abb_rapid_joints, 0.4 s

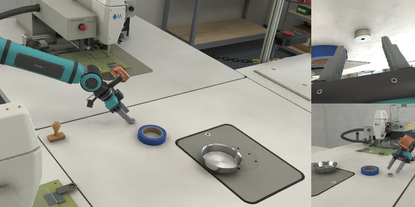R joints -21 -12 120 0 29 0, 636 216 39, 64 24 -73, -35 93 0, 60. Camera 886 -1216 906, -9 87 -48, 98 16 11
MoveAbsJ [-20.6,-11.6,119.7,0.0,28.9,-0.2], vmax, fine, tool0;
g_MoveTo 60.2;

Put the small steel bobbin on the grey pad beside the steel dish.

MoveAbsJ [-20.7,-9.2,119.7,-0.1,26.4,-0.1], vmax, fine, tool0;
